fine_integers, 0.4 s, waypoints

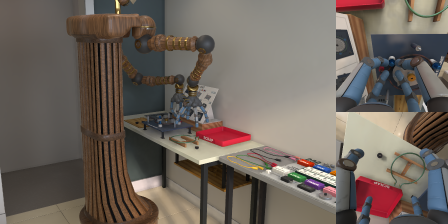R 377 -389 179, 0 0 -100, 42 91 0, 195, tips 0 -109 179, 110 0 179, 0 110 179, -110 0 179. L 528 -68 141, 0 0 -100, -78 -63 0, 31, tips 0 25 179, 26 0 179, 0 -25 179, -25 0 179. Base. Camera -1232 -2185 789, 60 77 -22, 79 -61 0
37740,-38943,17887,-6737,-30649,12,19540,0,-10941,17852,10975,-25,17912,-8,10985,17895,-10992,-23,17871,52774,-6762,14098,-28328,13527,4,3121,0,2546,17905,2554,6,17873,29,-2535,17873,-2531,39,17880,0,0,0

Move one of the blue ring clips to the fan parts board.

37732,-38717,17899,-6748,-30655,20,19540,0,-11032,17854,10966,-25,17919,-7,10979,17902,-10980,-22,17880,52897,-6569,11084,-28326,13523,-6,3115,0,2558,17907,2587,5,17888,29,-2573,17889,-2589,38,17944,5,-12,1
